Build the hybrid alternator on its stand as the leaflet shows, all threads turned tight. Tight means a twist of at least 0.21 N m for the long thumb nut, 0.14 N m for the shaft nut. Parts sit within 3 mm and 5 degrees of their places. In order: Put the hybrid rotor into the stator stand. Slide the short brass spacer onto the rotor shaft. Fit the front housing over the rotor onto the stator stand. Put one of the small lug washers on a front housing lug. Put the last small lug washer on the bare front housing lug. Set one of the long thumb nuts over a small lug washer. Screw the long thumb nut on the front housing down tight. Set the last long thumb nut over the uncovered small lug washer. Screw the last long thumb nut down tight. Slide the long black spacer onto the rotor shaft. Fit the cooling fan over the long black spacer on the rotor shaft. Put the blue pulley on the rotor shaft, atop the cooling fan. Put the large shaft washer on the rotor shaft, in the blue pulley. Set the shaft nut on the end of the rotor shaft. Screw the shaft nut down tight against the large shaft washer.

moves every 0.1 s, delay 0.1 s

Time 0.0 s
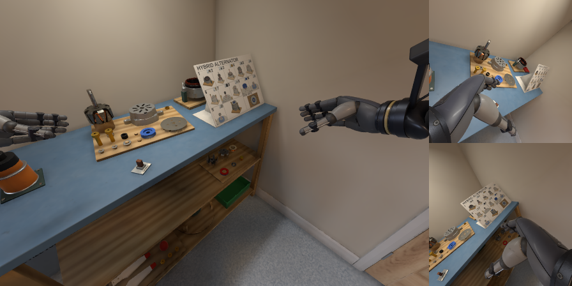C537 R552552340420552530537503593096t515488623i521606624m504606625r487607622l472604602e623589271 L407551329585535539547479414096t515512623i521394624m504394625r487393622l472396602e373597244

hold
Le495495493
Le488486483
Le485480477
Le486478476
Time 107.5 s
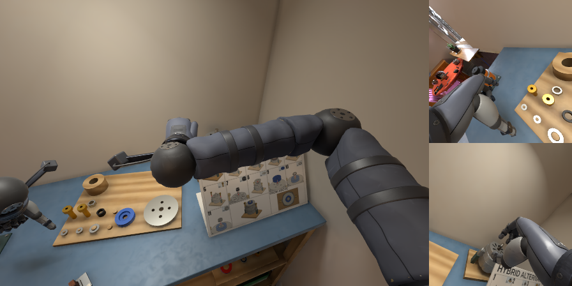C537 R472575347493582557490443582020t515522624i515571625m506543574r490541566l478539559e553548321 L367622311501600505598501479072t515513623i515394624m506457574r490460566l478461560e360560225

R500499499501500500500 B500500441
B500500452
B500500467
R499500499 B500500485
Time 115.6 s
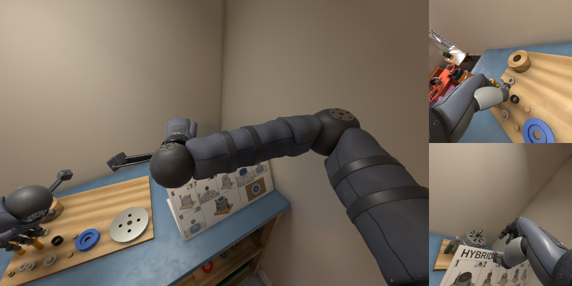C537 R471575347493582557490442581020t515522624i515571625m506543574r490541566l478539559e556548320 L373631307500600500600500492000t539435587i516441627m505451596r489453595l468447594e361563236

Li500504499l505505477
Lt493503496i500499500
L497501498500499500500t497501498l500500498
L491505491500495500500t499500497
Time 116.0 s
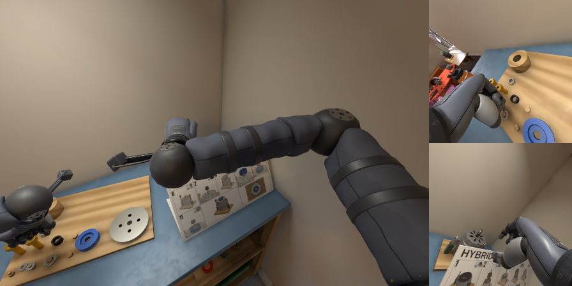C537 R471575347493582557490442581020t515522624i515571625m506543574r490541566l478539559e556548320 L372631307500600500600500492000t523455582i517452624m506456575r490460566l478461561e361563236

L483509483500490500500t499501499i500501500
L476512477500487500500i500503499
L473515474500485500500t499500499i500502500
L475517476500485500500i500499500
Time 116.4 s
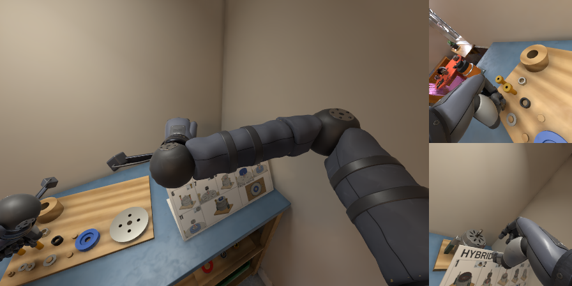C537 R471575347493582557490442581020t515522624i515571625m506543574r490541566l478539559e556548320 L364635299500600500600500508000t522456581i517454624m506456575r490460566l478461560e360562231

L480516482500488500500
L488514489
L494512495499498500500i500498501
L497512497i500498501
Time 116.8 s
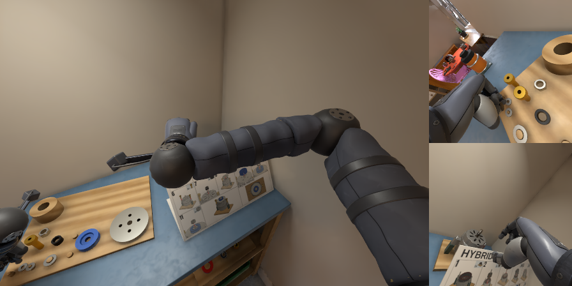C537 R471575347493582557490442581020t515522624i515571625m506543574r490541566l478539559e556548320 L357642292500600500598500522000t521456580i518454624m506456575r490460566l478461560e360562226

L498513499
L498513499
L499510500
L500505500
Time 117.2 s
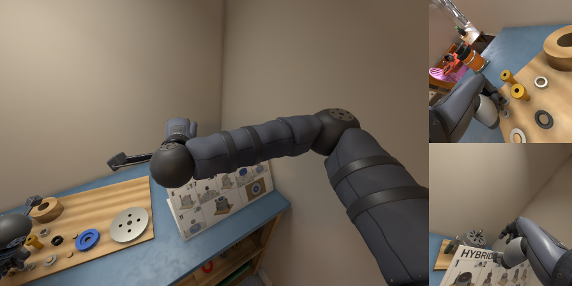C537 R471575347493582557490442581020t515522624i515571625m506543574r490541566l478539559e556548320 L356648291501600499597500522000t521456580i518452625m506456575r490460566l478461560e360563228

L501502498
L502502495i499499500
L503502493500500500500
L503502491
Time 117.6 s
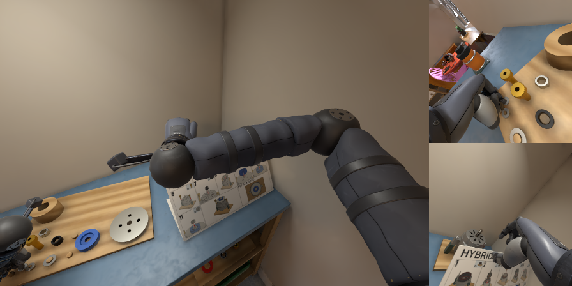C537 R471575347493582557490442581020t515522624i515571625m506543574r490541566l478539559e555548320 L356648290500600500597500522000t521456580i518454624m506456575r490460566l478461560e360563228

L504502490i499500500
L504502490i500499500
L504502491
L503502491
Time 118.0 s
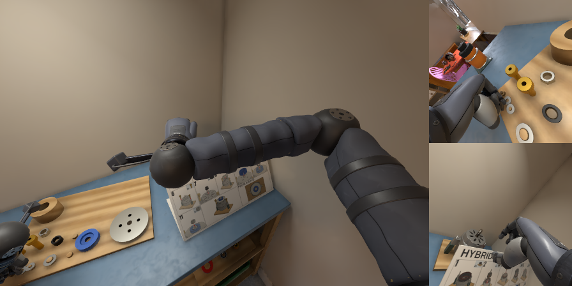C537 R471575347493582557490442581020t515522624i515571625m506543574r490541566l478539559e555548320 L357648287500600500597500522000t521456580i518455623m506456575r490460566l478461560e360563225

L503501492i499497502
L502501495i499495502
L501499498
L500493499i499497501
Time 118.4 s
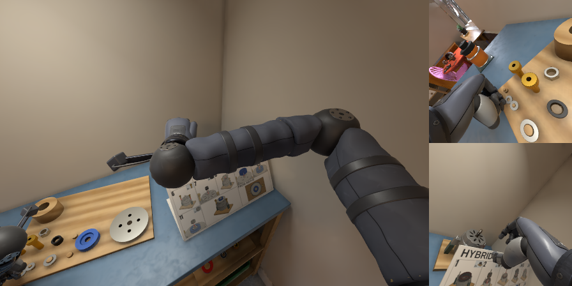C537 R471575347493582557490442581020t515522624i515571625m506543574r490541566l478539559e555548320 L358648285500600500597500522000t521456580i518455623m506456575r490460566l478461560e360562223

L499487499i499496501
L500484500i500502500
L501486500i500503499
hold
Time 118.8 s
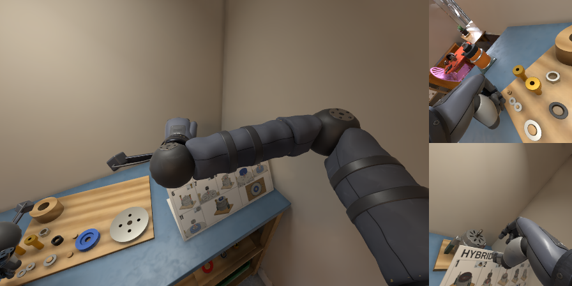C537 R471575347493582557490442581020t515522624i515571625m506543574r490541566l478539559e556548320 L358643284500600500597500522000t521456580i517452625m506456575r490460566l478461560e360561221

L500498500i500499500
Li500498501
hold
Lt500500501i500498501
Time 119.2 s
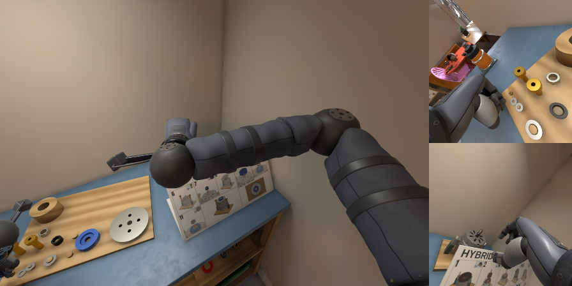C537 R471575347493582557490442581020t515522624i515571625m506543574r490541566l478539559e556548320 L358642284500600500597500522000t521456580i517452625m506456575r490460566l478461560e360560220

Lt500500511i498487503
Lt497513534i497470504
Lt495540543i498458502
Lt495551532i499459498l501500500
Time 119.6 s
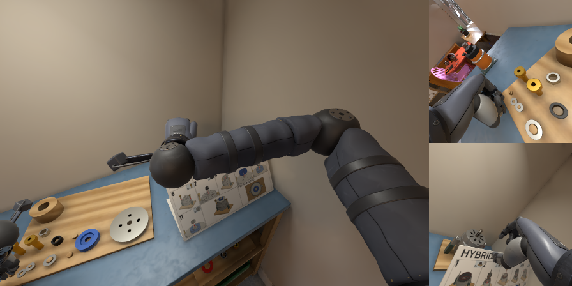C537 R471575347493582557490442581020t515522624i515571625m506543574r490541566l478539559e556548320 L358642284500600500597500522000t520459602i515433628m506456575r490460566l478461560e360560220

Lt497543512
Lt499523499i500484496
Lt499510497i500492497
hold
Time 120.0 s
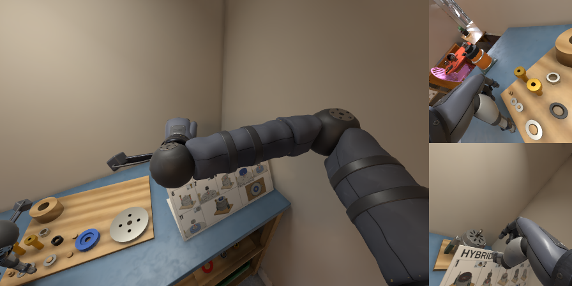C537 R471575347493582557490442581020t515522624i515571625m506543574r490541566l478539559e556548320 L358642284500600500597500522066t515509624i515398625m506456575r490460566l478461560e360560220

L500500500500501500500t500492501i500508501
L500499500500505500500t500485501i500517498
L500498500500508500500t500484497i500517495
L501497500500510500500t500488492i500514487
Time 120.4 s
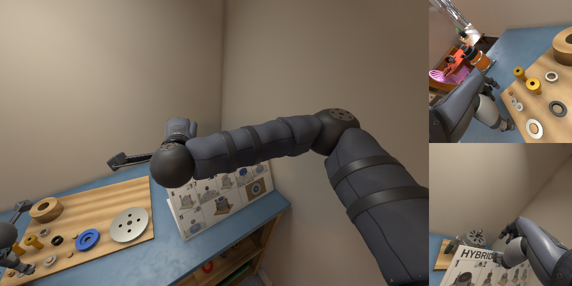C537 R471575347493582557490442581020t515522624i515571625m506543574r490541566l478539559e556548320 L358642284500600500598500517053t515500624i515409624m506456575r490460566l479461560e360560220

L501497500500511500500t500488485i501511485
L500498500500512500500t501490486i502511489
L500499500501513500500t502488490i502510495
L500499500500514500500t500496497i500499500
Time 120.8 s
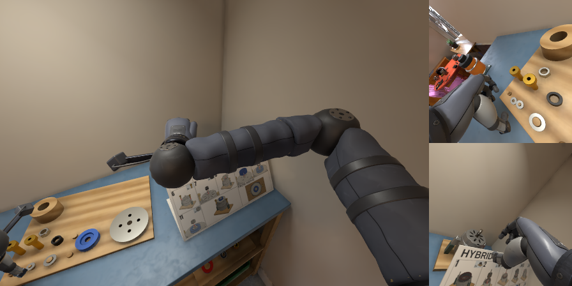C537 R471575347493582557490442581020t515522624i515571625m506543574r490541566l478539559e556548320 L358641284500600500600500500030t516485610i516425608m506456575r490460566l479461560e360558216

L500498500500515500500t500496498i500501499m500500497r500500498l500499498
L500498500501515500500t500496499i500503500m500500499r500499500l500499500
L500499500500515500500r500500501
L500500500500516500500m500500501r500500501e502497485
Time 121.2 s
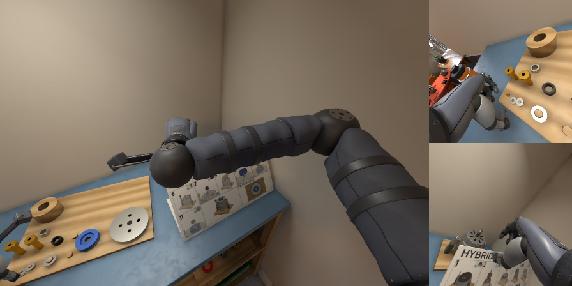C537 R471575347493582557490442581020t515522624i515571625m506543574r490541566l478539559e556548320 L358640284500600500597500477022t516479607i517428608m506456573r490460565l478461559e361555210

L500500501500517500500t500498500i500501500m500500501
L500500501501517500500t500501500i500502499r500500499
L500500500501516500500t500501500i500500499
L500500500500516500500t500499500
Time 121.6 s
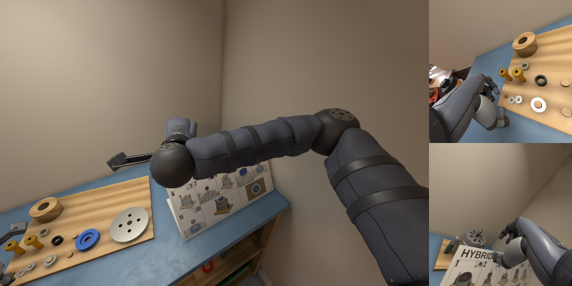C537 R471575347493582557490442581020t515522624i515571625m506543574r490541566l478539559e556548320 L358640285500600500588500453019t516477607i517431608m506456574r490460566l478460560e363554204

L499501501500516500500i500499500
L499501502500516500500r500500501
L500502502500516500500
L500502502500515499500
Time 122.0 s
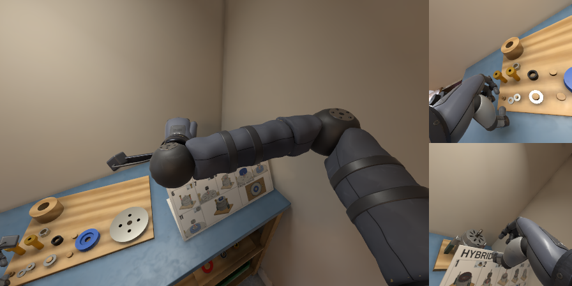C537 R471575347493582557490442581020t515522624i515571625m506543574r490541566l478539559e556548320 L358641285500600500574500433018t516476607i517430607m506456574r490460566l478460560e364551200

L499502501501514499500
L499502501501514500500
L499503502500513500500
L499504503500512500500
